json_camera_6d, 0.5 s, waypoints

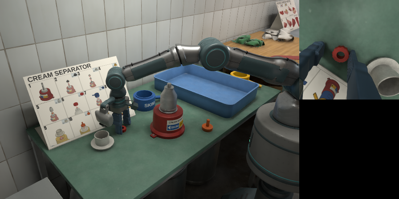R -131 136 1065, -1 88 48, -42 43 -80, 58. Base. Camera 637, 0 -88 -47
{"arm": {"position": [-0.131, 0.136, 1.065], "rotation": [0.908, 0.206, -0.366, -0.420, 0.433, -0.798], "gripper": 0.058}, "base": [0.000, 0.000, 0.000]}

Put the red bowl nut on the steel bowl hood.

{"arm": {"position": [-0.132, 0.136, 1.065], "rotation": [0.907, 0.207, -0.366, -0.420, 0.433, -0.798], "gripper": 0.008}, "base": [0.000, 0.000, 0.000]}
